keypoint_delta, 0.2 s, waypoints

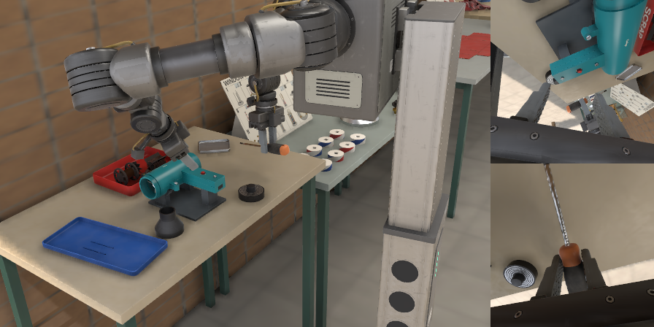R 40 710 1552, 3 99 -12, 71 7 70, 28. L -175 609 1302, 34 78 52, -39 -38 84, 64. Base. Camera 791, -2 44 90, 100 4 0

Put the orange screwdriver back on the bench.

R516515497516505542473499506 L455526474519507489529486486 B500500500
